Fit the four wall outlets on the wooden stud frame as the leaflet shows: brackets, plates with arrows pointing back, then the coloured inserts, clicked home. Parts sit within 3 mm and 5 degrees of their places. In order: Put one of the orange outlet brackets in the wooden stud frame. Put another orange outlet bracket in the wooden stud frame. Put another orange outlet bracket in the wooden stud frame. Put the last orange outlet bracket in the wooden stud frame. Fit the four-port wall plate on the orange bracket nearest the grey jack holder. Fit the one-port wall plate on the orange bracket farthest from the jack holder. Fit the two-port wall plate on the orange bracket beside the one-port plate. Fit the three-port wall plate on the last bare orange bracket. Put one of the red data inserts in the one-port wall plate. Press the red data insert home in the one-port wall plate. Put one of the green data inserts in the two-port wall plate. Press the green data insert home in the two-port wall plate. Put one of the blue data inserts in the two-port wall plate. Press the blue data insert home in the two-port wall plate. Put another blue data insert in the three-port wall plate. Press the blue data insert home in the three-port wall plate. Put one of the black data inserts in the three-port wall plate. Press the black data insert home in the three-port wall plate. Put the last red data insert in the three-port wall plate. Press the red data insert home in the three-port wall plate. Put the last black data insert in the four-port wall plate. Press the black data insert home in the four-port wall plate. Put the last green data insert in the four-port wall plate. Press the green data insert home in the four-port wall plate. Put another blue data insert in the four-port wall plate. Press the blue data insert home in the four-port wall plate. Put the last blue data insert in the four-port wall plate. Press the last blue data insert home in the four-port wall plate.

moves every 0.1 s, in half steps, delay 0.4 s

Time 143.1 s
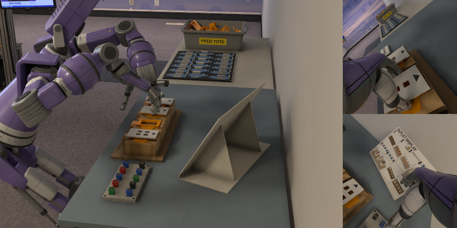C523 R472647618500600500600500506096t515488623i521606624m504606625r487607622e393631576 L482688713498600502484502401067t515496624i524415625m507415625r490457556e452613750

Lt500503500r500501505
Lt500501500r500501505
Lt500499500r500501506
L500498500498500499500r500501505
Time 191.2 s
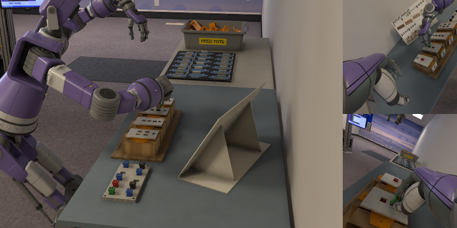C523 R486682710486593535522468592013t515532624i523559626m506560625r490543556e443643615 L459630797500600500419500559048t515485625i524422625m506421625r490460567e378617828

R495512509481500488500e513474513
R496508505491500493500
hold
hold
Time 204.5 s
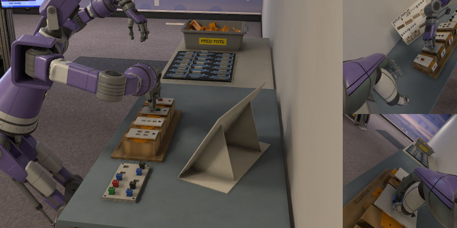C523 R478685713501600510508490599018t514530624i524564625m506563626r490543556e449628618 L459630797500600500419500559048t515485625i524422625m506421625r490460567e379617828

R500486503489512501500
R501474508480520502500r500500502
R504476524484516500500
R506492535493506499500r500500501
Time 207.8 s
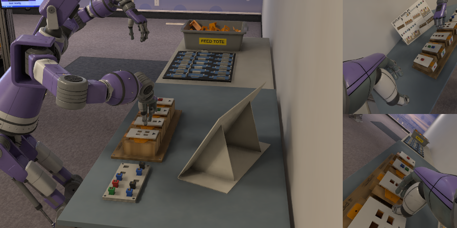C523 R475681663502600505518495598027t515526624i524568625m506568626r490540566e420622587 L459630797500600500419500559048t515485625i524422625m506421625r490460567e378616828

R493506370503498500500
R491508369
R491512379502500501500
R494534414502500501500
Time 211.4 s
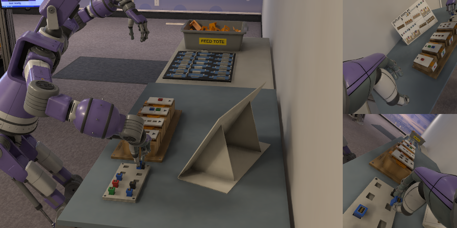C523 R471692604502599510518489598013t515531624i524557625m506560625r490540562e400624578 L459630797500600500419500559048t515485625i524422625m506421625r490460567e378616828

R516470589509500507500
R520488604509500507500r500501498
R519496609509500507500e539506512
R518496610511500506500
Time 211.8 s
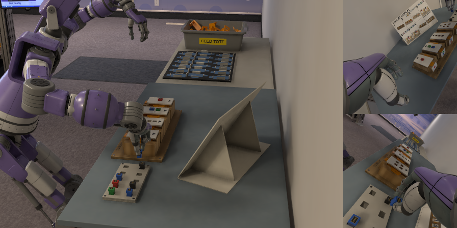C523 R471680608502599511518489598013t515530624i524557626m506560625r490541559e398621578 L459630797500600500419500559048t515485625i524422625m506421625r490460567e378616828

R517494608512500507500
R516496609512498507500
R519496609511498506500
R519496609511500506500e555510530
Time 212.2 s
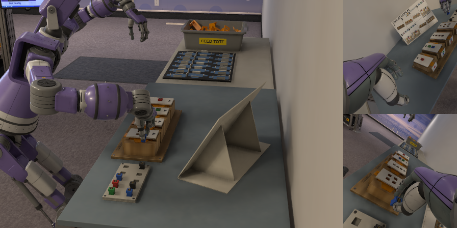C523 R475676628496599517519484597013t515530624i524557626m506560625r490542556e405623580 L459630797500600500419500559048t515485625i524422625m506421625r490460567e378616828

R519494609511500506500
R519494609511500506500
R517496608511500506500
R515510591509500505500
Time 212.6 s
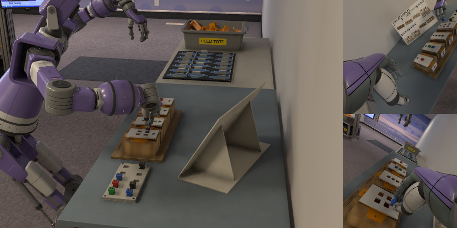C523 R478675650491597524519478596013t515530624i524557626m506560625r490542556e415626584 L459630797500600500419500559048t515485625i524422625m506421625r490460567e378616828

R510534559508500503500e532518530
R505540527e515516517
R501524508
hold
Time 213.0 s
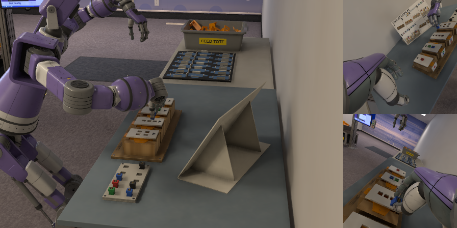C523 R482674673487594531520472594013t515530624i524557626m506560625r490542556e427628592 L459630797500600500419500559048t515485625i524422625m506421625r490460567e378616828

hold
hold
R500500500
R500500500497502500500
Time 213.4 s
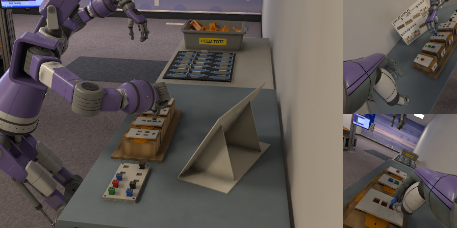C523 R483680681485593534521469593013t515530624i524557626m506560625r490542556e432632597 L459630797500600500419500559048t515485625i524422625m506421625r490460567e378616828

R498502503491510498500
R496504505487516495500
R498504503491514495500
R499506502
R502506497t502512497i499494498r500501500
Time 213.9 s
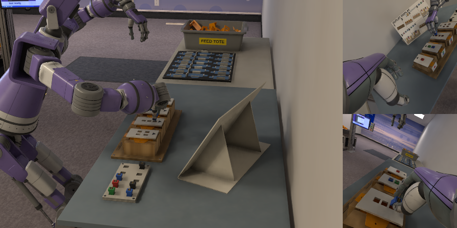C523 R483680681485593533521470593013t515530624i524557626m506560625r490542556e432632597 L459630797500600500419500559048t515485625i524422625m506421625r490460567e378616828

R504504495
hold
R501500498498500499500
R498502503489500491500
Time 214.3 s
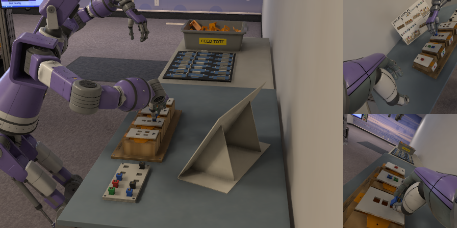C523 R483681682490595529528475593013t515530624i524557626m506560625r490542556e431629595 L459630797500600500419500559048t515485625i524422625m506421625r490460567e378616828

R494504508480500487500
R491506511475498483500
R491508511474500482500
R493512509478500483500e512470507
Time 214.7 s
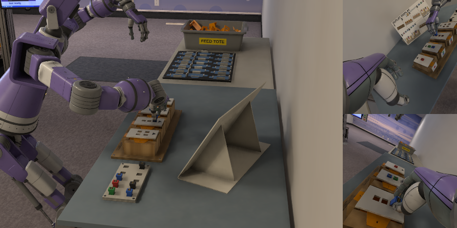C523 R483682681490595529528475593013t515531624i524557626m506560625r490543556e431630595 L459630797500600500419500559048t515485625i524422625m506421625r490460567e378616828

R494512508483500486500e513478510
R496510505
R498504503494500498500
hold
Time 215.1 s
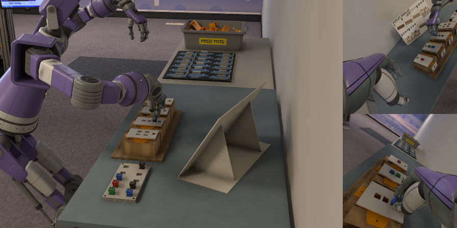C523 R482683682501599513526487596013t515531624i524557626m506560625r490543556e432625596 L459630797500600500419500559048t515485625i524422625m506421625r490460567e378616828

R499498502500500500500
R500500500t501509498i499495498m499497499
Rt500503500i500498500m500499500
Rt500499500i500501500m500501500
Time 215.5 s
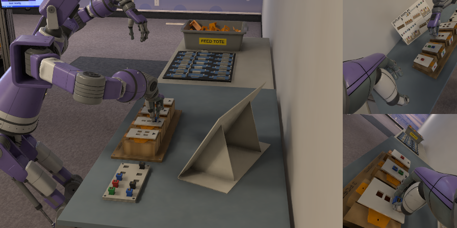C523 R482685683507600505525494597013t515531624i524557626m506560625r490543556e434622598 L459630797500600500419500559048t515485625i524422625m506421625r490460567e378616828

Ri500501500
Rt500499500i500502500m500502500
Rt500498500i500503500m500503500
Rt500494500i500507500m500506500r500499502
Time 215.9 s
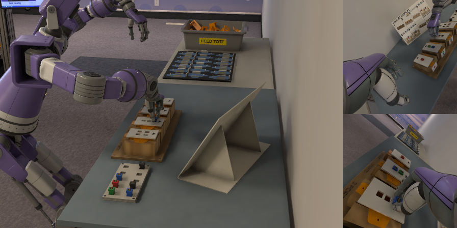C523 R482685683507600505525494597014t515530625i524558626m506560625r490543556e434622598 L459630797500600500419500559048t515485625i524422625m506421625r490460567e378616828

Rt500496499i500509499r500499505
Rt500499499i500506499m500504500r500499505
Rt500501500r500499506
R500498500499498502500r500499505
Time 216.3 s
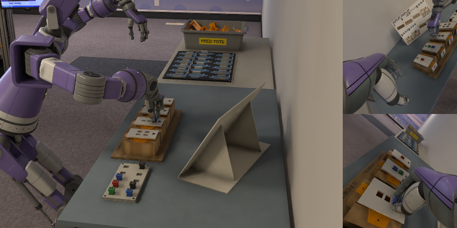C523 R482685683507600505525494597018t515528625i524560626m506562625r490543556e434622598 L459630797500600500419500559048t515485625i524422625m506421625r490460567e378616828

R502486501494490508500r500499504
R503476505489484514500
R508478519491486511500
R508492532
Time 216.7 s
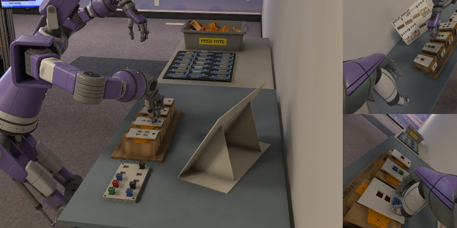C523 R482685683507600505525494597027t515525624i524568625m506567625r490542562e434622598 L459630797500600500419500559048t515485625i524422625m506421625r490460567e378616828

R506506525
R503514510
R500516500
R500514500
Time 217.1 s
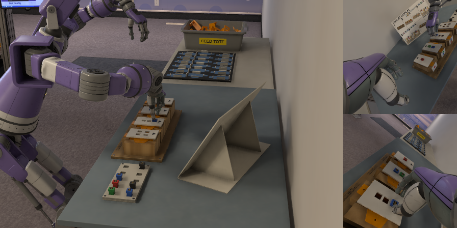C523 R482681685500600500517500598027t515525625i524568625m506568625r490541566e438621602 L459630797500600500419500559048t515485625i524422625m506421625r490460567e378616828

R500512500
R500512500
Rt500501500
hold
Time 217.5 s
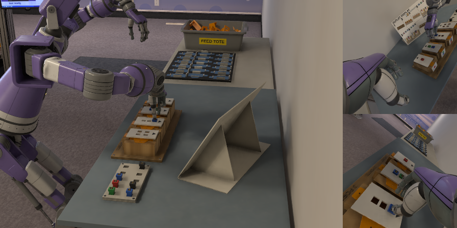C523 R483683688500600500517500599027t515525625i524568625m506568625r490541566e440622604 L459630797500600500419500559048t515485625i524422625m506421625r490460567e378616828

hold
R499498489t500502500
R496484479
R495470473
R496466476t500499500e483480479
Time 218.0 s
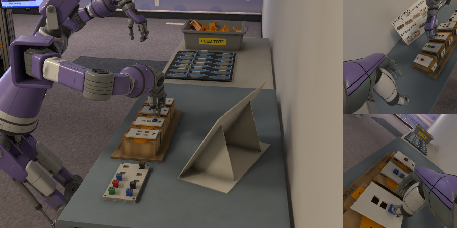C523 R483684688500600499517501599028t515525624i524568625m506568625r490541566e440622605 L459630797500600500419500559048t515485625i524422625m506421625r490460567e378616828

R497478485t500499500
hold
R500500500
hold
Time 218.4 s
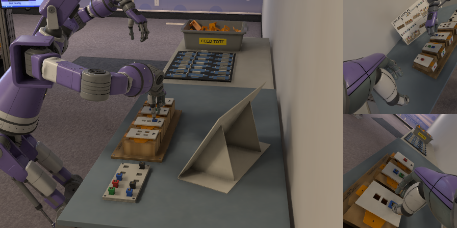C523 R482680684500600500517500599026t515527624i524568625m506568625r490541566e438621602 L459630797500600500419500559048t515485625i524422625m506421625r490460567e378616828

R499500492
R494504449503500500500
R485508402
R482510371506500499500
R480510370506500499500e416502439
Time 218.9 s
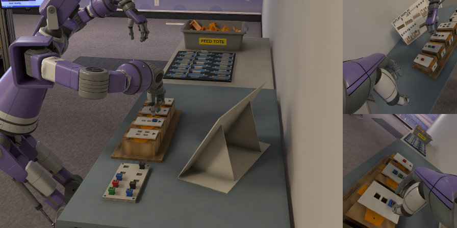C523 R482678683500600500517500599027t515526624i524568625m506568625r490541566e437619600 L459630797500600500419500559048t515485625i524422625m506421625r490460567e378616828

R481512368506500499500
R482510374506500499500
R481510368506500499500
R482510367506500499500
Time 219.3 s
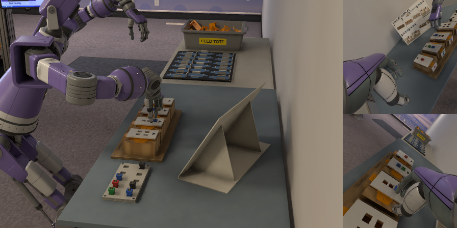C523 R480679667501600502517498599027t515526624i524568625m506568625r490541566e426621591 L459630797500600500419500559048t515485625i524422625m506421625r490460567e378616828

R482512371504500501500
R483516382504500501500
R487536413
R494552452
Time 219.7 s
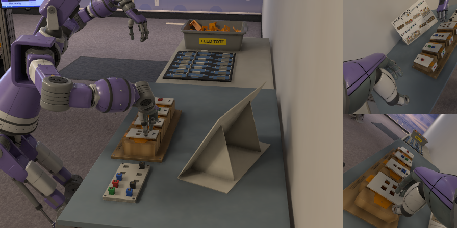C523 R476681640502600507517493598027t515526624i524568625m506568625r490541566e409622581 L459630797500600500419500559048t515485625i524422625m506421625r490460567e378617828

R500542484
hold
R500502500
hold
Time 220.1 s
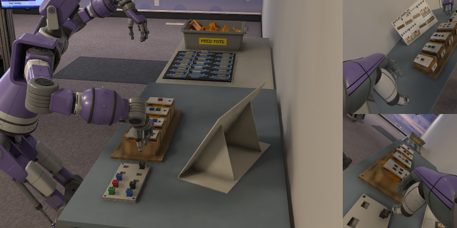C523 R472685617502599510517489598027t515526624i524568625m506568625r490541566e401622578 L459630797500600500419500559048t515485625i524422625m506421625r490460567e378617828

R500502500
R502518501
R503536502
R503544502e521506506
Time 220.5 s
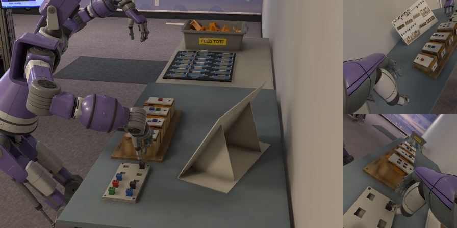C523 R472691615502599510517490598027t515526624i524568625m506568625r490541566e402623579 L459630797500600500419500559048t515485625i524422625m506421625r490460567e378617828

R500542503t500502500i500498500m500498500
R502528501501500498500t500504499i499499500m500499500
R499520502t500502500i500499500
Rt500503499i500499500
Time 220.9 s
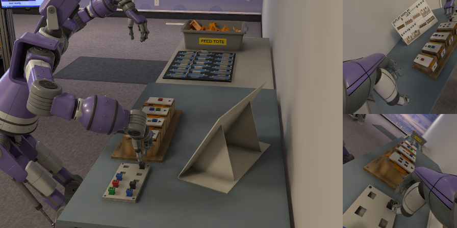C523 R473694615502600510517490598027t515526624i524568625m506568625r490541566e403624579 L459630797500600500419500559048t515485625i524422625m506421625r490460567e378617828

Rt501506499i500497500m500498500r500500498
Rt500501500i499500500m500500501r500500501
Rt500504500i499498500m500498500r500500499
Rt499500501i500496500m500496500r500500501
